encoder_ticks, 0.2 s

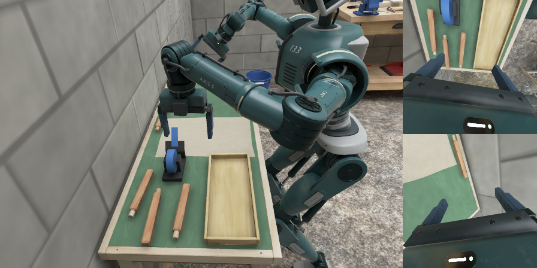R joints 112 59 -95 135 64 -81 -9, 454 -199 1054, 70 1 -71, 71 -4 70, 110. L joints 110 63 -92 99 102 -106 -59, 440 341 1051, -1 2 -100, -99 10 1, 110. Torso joints 349. Base. Camera 319 936 1467, 12 -81 -57, -99 -9 -7
3324,2724,961,3587,2775,1131,1945,110,3304,2766,1006,3169,3203,843,1377,110,349,0,0,2048

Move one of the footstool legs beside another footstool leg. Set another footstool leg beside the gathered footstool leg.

3326,2724,963,3591,2775,1129,1948,110,3305,2769,1007,3173,3204,842,1378,110,349,15,-5,2058
